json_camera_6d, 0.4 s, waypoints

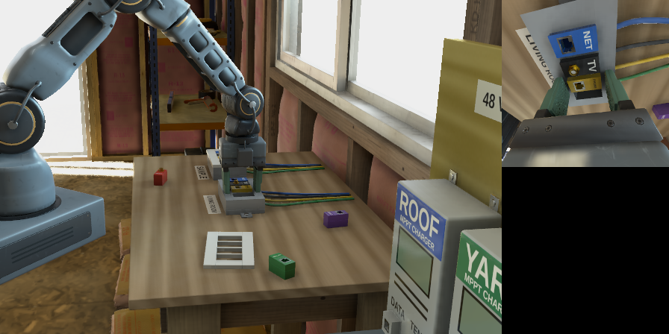R -20 41 1361, -1 96 29, 99 -4 17, 56. Base. Camera 480, 1 -96 -29
{"arm": {"position": [-0.020, 0.041, 1.361], "rotation": [-0.170, -0.288, 0.942, 0.985, -0.035, 0.167], "gripper": 0.056}, "base": [0.000, 0.000, 0.000]}

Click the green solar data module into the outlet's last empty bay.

{"arm": {"position": [-0.020, 0.029, 1.354], "rotation": [-0.164, -0.287, 0.944, 0.986, -0.037, 0.160], "gripper": 0.056}, "base": [0.000, 0.000, 0.001]}
